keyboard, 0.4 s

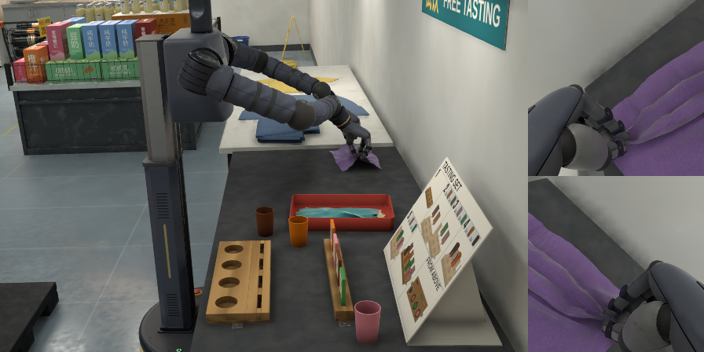R 315 730 2171, 2 100 2, 99 -2 13, 0, tips 15 37 124, 21 51 126, 4 47 117, -12 52 122, -28 54 109. L 306 732 2357, 1 100 -2, -100 1 3, 0, tips 13 -43 124, 22 -53 126, 5 -54 115, -12 -58 122, -28 -60 109. Base. Camera 785, -1 35 94, 100 4 0

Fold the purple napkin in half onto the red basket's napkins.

R> a1 r25 s1 L> r25 e1
